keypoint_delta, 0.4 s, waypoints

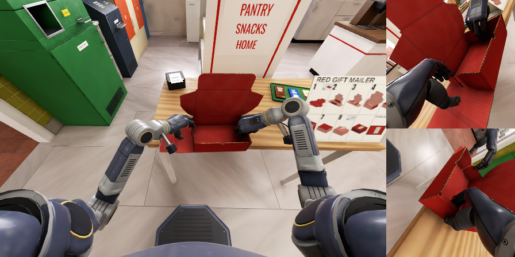R 238 508 364, 2 96 28, -100 3 -3, 7, tips 14 34 125, 23 54 124, 6 57 122, -10 43 54, -22 41 51. L -29 480 354, 25 94 25, -66 35 -67, 52, tips 15 -13 124, 21 -82 125, 4 -79 126, -12 -81 121, -28 -83 109. Base. Head 0 52. Camera 1345, 0 79 62, 100 0 0

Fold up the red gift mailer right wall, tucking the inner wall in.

R501506503490502496503502496t502514496i500499500m500502501r500500502l501500500 L508466496503499496497505491t500499500i498514498m503487501r500503500l500503500 B500500500 E499499
